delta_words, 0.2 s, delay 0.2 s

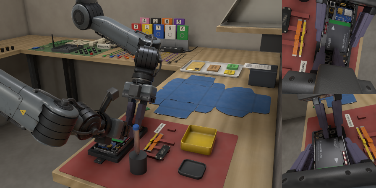R -65 395 699, 37 55 75, 90 0 -44, 76. L -33 390 732, -22 86 -45, -90 0 45, 21. Base. Camera 426, -1 37 93, 100 2 0

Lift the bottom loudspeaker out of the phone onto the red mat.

R down 12 tipnear 1 tipleft 1 close 10 L up 1 away 1 tipaway 0 close 6 B500500500
